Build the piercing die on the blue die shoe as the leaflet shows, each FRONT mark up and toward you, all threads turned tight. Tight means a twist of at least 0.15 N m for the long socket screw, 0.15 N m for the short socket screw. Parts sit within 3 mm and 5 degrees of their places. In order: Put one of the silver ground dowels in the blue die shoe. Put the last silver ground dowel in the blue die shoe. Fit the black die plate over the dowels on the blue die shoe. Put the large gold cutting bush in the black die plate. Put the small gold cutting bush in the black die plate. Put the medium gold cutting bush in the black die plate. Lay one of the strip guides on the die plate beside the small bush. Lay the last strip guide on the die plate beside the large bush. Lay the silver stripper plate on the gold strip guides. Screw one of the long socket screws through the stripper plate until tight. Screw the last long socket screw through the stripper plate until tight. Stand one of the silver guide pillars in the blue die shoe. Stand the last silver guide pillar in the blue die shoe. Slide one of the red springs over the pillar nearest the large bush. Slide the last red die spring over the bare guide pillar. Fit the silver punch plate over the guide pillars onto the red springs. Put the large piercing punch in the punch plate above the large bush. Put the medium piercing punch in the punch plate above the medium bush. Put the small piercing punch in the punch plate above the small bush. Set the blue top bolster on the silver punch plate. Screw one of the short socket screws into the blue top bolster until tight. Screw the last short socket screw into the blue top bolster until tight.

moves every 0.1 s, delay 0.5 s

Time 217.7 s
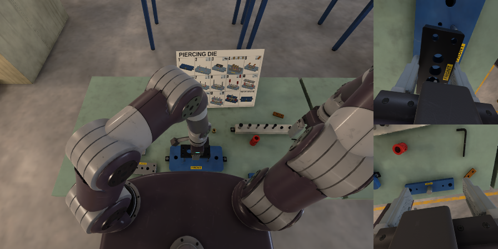C561 R611658325499600499600501500094e580546295 L512696321499600500499500400056e495573305 E499561

hold
L500500499
L500503499
L500503499
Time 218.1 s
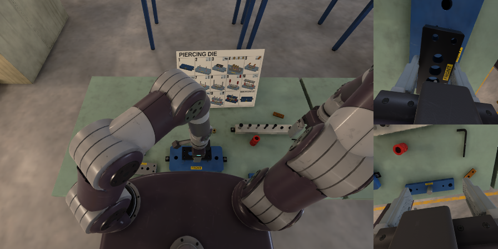C561 R611658325499600499600501501094e580546295 L513697320500600500499500400056e496573305 E499561

L499502499
hold
hold
hold
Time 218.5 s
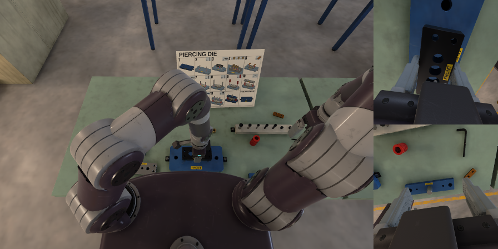C561 R611658325499600499600501500094e580546295 L513698320500600500499500400056e496574305 E499561

hold
L499507499
L499517499
L499517498
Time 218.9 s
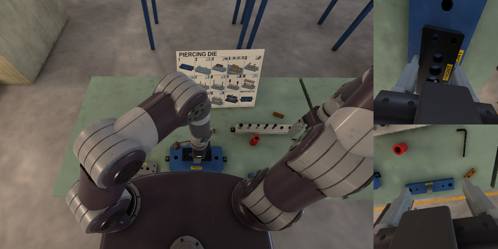C561 R611658325499600499600501501094e580546295 L513700320500600500499500400056e497576306 E499561

L500510499
L499503499
L499501499
L499498499
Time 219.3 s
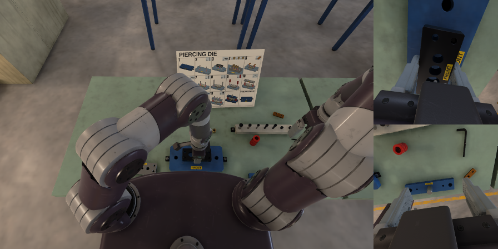C561 R611658325499600500600501500094e580546295 L513703320500600500499500400056e498578306 E499561

hold
hold
hold
hold
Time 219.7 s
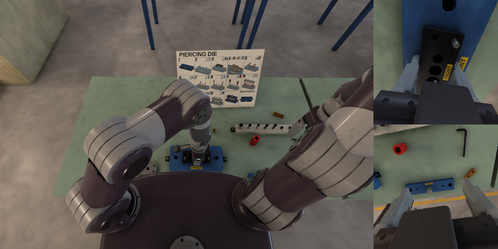C561 R611658325499600500600501501094e580547295 L513708321500600500499500400056e499583308 E499561

L500501499500500500510
L500501499500500500507
hold
hold
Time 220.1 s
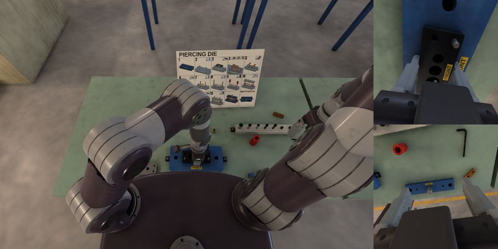C561 R611658325499600499600501501094e580547295 L513708320500600500499500400056e499583308 E499561

hold
hold
hold
L499489499
